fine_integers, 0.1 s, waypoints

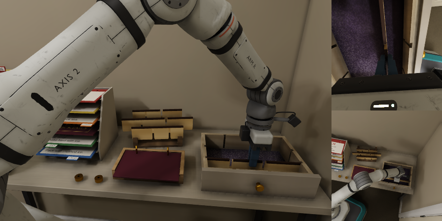R 554 -380 59, 0 0 -100, -96 -27 0, 5. Camera -34 -350 459, 85 36 -39, 38 -92 -2
55393,-37992,5905,-25057,18898,-57,520

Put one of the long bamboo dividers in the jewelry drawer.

55402,-38009,5789,-25063,18881,-31,1620
